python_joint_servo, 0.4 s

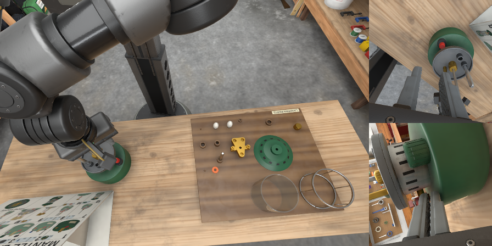R joints 39 35 -88 95 3 4 -46, 474 -19 85, 35 89 -30, -11 -28 -95, 3. L joints 108 21 -113 91 -68 26 27, 536 148 302, -14 -14 -98, 72 -70 0, 26. Torso joints 930. Base. Camera 651 413 735, -43 -13 -89, -17 98 -6
right.servo_j([0.680, 0.619, -1.543, 1.654, 0.057, 0.067, -0.801])
right.gripper.move(0.003)
left.servo_j([1.882, 0.362, -1.967, 1.596, -1.188, 0.462, 0.478])
left.gripper.move(0.026)
torso.move(0.930)
base.move(0.000, 0.000, 0.000)

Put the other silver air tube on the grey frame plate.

right.servo_j([0.681, 0.619, -1.545, 1.650, 0.053, 0.063, -0.799])
right.gripper.move(0.007)
left.servo_j([1.807, 0.668, -2.007, 1.776, -1.153, 0.290, 0.548])
